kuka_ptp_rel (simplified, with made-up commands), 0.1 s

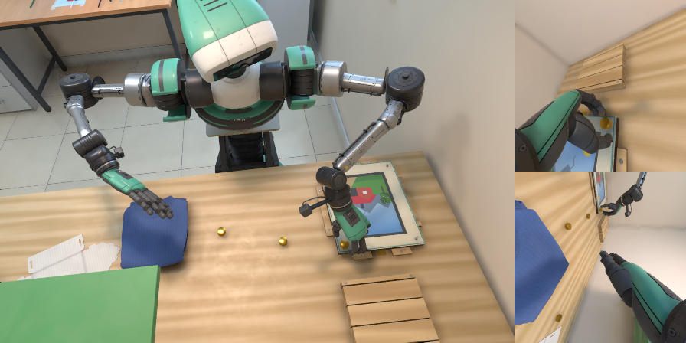R joints 110 103 -80 133 -75 41 110, 497 -293 190, 76 -12 -64, 17 99 1, 30, tips 55 104 74, 27 144 97, 5 153 102, -18 145 97, -40 123 85. L joints 131 61 -121 117 59 -78 94, 557 274 52, 0 1 -100, -84 -55 0, 46, tips 15 -17 124, 23 -77 125, 6 -79 125, -10 -41 62, -22 -39 57. Torso joints 135. Base. Camera 888 55 922, -57 -1 -82, 7 100 -6

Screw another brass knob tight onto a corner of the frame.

R: GRIP(30.0)
L: PTP_REL {A1 0.61, A2 0.19, A3 0.92, A4 1.82, A5 -1.09, A6 -0.94, A7 1.77}
L: GRIP(44.0)
L: SET_ring({ring_x 0.0, ring_y 0.1, ring_z 1.0})
L: SET_little({little_x -0.2, little_y 0.2, little_z 1.2})
